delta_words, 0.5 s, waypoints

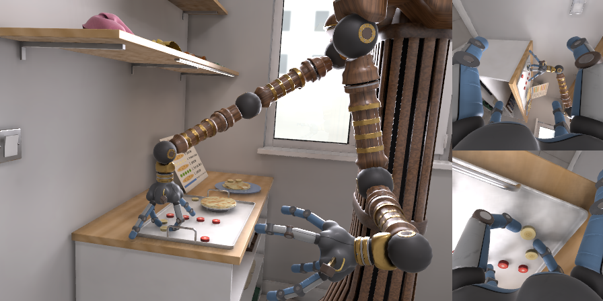R -197 500 1284, 2 100 2, -78 0 62, 41, tips 0 -30 163, 146 0 157, 0 31 163, -146 0 157. L 152 369 842, -83 25 49, -51 -67 -53, 195, tips 0 110 179, 110 0 179, 0 -110 179, -110 0 179. Base. Camera 512, 1 16 99, 100 -5 0

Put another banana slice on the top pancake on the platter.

R down 8 away 1 tipaway 0 open 1t500500500i500500500m500500500r500500501 L right 0 tipaway 0m500500500 B500500500
